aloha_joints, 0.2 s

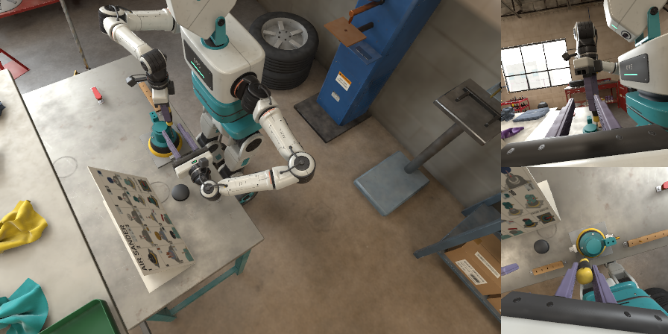R joints 109 3 -80 97 -70 98 -57, 324 61 254, 0 0 -100, -44 -90 0, 33. L joints 105 86 -118 113 5 65 -106, 354 177 307, -1 -100 6, -100 1 0, 48. Torso joints 395. Base. Camera 536 782 1203, -33 -34 -88, -82 57 8
[1.826, 1.508, -2.061, 1.974, 0.094, 1.141, -1.844, 0.37, 1.901, 0.045, -1.393, 1.687, -1.216, 1.711, -0.989, 0.26, 0.395, 0.000, 0.000, 0.000]

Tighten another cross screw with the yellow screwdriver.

[1.827, 1.508, -2.061, 1.974, 0.095, 1.141, -1.844, 0.37, 1.865, 0.035, -1.371, 1.658, -1.253, 1.743, -1.459, 0.00, 0.394, 0.000, 0.000, 0.000]
